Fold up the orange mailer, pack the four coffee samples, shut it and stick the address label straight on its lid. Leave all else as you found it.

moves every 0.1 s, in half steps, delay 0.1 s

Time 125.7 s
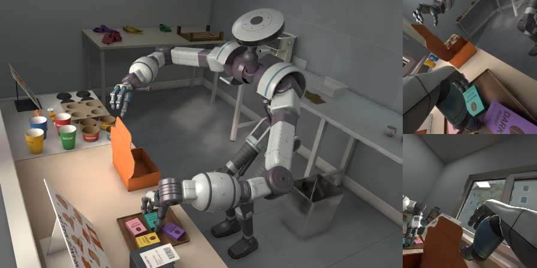C529 R423689636496560420477422442060t521518653i530598654m506599655e461669803 L478751524486599493545500411082t521494653i530391655m506392655e595708543

Li500504500m500505500
Lt500496500i500504500m500505500
Lt500501500i500504500m500500499
Lt500499500i500501500m500501500
Lt500495500i500502500
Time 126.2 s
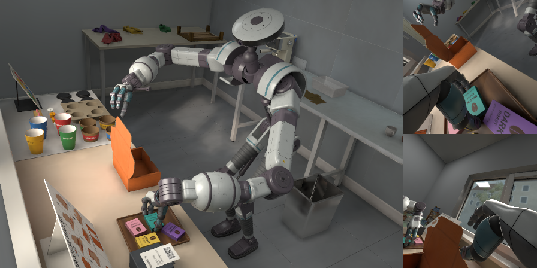C529 R423689636496560420477422442060t521518653i530598654m506599655e461669803 L478751524486599493545500411076t521492653i530396655m506396655e595708543

Lt500490500i500503500m500503500
Lt500490500i500504500
L500498500t500490500i500506500m500505499
L500492500
L500482500m500505499
L500464503
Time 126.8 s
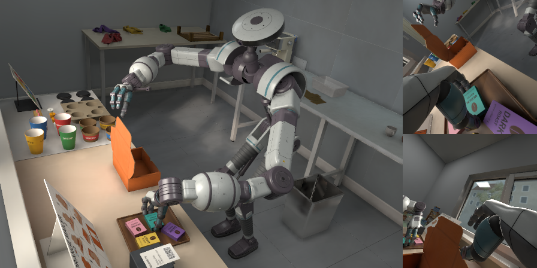C529 R423689636496560420477422442060t521518653i530598654m506599655e461669803 L478751524486599493545500411073t521490653i530396655m506396655e595708543

L500448513
L500440534
L499444560500500503500
L500454584
